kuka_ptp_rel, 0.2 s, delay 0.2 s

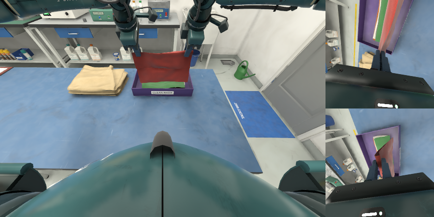R joints 120 24 -113 83 -81 68 -35, 590 -105 251, 42 5 -91, -91 -1 -42, 13. L joints 115 27 -105 85 -86 72 -33, 586 106 250, 42 -6 -91, -91 1 -42, 3. Torso joints 345. Base. Head 0 52. Camera 105 0 467, 62 0 -78, 0 -100 0

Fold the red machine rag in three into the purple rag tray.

R: PTP_REL {A1 -1.06, A2 -0.48, A3 -0.74, A4 -0.58, A5 -2.44, A6 -2.24, A7 0.94}
R: GRIP(6.6)
L: PTP_REL {A1 -0.87, A2 -0.03, A3 -0.84, A4 0.13, A5 -3.06, A6 -2.60, A7 1.16}
L: GRIP(4.8)
